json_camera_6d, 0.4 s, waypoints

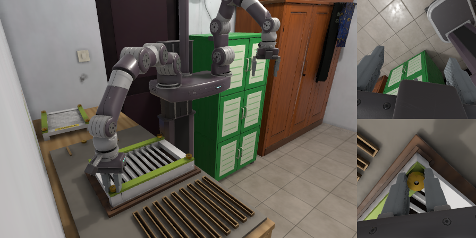R -217 228 737, 2 92 39, -100 0 6, 25. L 430 -227 1108, 2 92 39, -99 -5 16, 94. Base. Camera 592, -2 -92 -39
{"right": {"position": [-0.217, 0.228, 0.737], "rotation": [-0.050, 0.391, -0.919, -0.998, 0.002, 0.056], "gripper": 0.025}, "left": {"position": [0.430, -0.227, 1.108], "rotation": [-0.170, 0.392, -0.904, -0.985, -0.048, 0.164], "gripper": 0.094}, "base": [0.000, 0.000, 0.000]}

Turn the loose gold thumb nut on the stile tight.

{"right": {"position": [-0.217, 0.228, 0.737], "rotation": [-0.155, 0.390, -0.908, -0.988, -0.039, 0.151], "gripper": 0.000}, "left": {"position": [0.430, -0.228, 1.108], "rotation": [-0.170, 0.391, -0.905, -0.985, -0.048, 0.164], "gripper": 0.094}, "base": [0.000, 0.000, 0.000]}
